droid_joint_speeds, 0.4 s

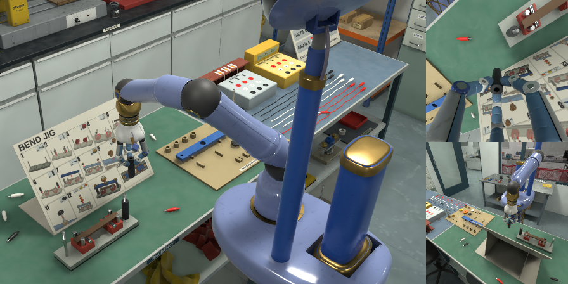R joints -64 44 -61 99 42 63 -39, 502 175 175, 2 -1 -100, 88 48 1, 16, tips 0 -16 146, 14 7 146, -13 7 146. Torso joints 595. Base. Camera -542 1064 1218, 51 -63 -58, -75 -66 5

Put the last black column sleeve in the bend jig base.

[-0.33, 0.11, 0.11, -0.43, -0.04, 0.22, 0.28, 0.99, 0.000, 0.000, 0.001, 0.000, 0.000, 0.002, 0.000, 0.000, 0.000, -0.001, 0.000, 0.000, 0.000]
